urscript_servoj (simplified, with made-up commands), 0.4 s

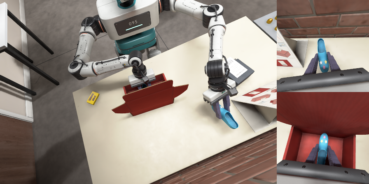R joints 94 22 -83 99 74 -93 76, 517 -51 878, 35 0 -94, 0 -100 0, 37. L joints 102 25 -98 54 78 -71 48, 738 260 922, 51 14 -85, 26 -96 0, 38. Torso joints 232. Base. Camera 846 -60 1673, -42 -4 -91, 27 95 -17
right: servoj([1.6348, 0.3800, -1.4472, 1.7346, 1.3000, -1.6232, 1.3282])
right: rq_move(180)
left: servoj([1.7880, 0.4298, -1.7187, 0.9479, 1.3553, -1.2456, 0.8304])
left: rq_move(180)
set_torso([0.232])
set_base([0.000, 0.000, 0.0000])

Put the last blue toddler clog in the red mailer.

right: servoj([1.5682, 0.3870, -1.4843, 1.7456, 1.2384, -1.5751, 1.3389])
right: rq_move(137)
left: servoj([1.9181, 0.7832, -1.7281, 1.5265, 1.3429, -1.3614, 0.9657])
left: rq_move(190)
set_base([0.000, 0.000, 0.0001])
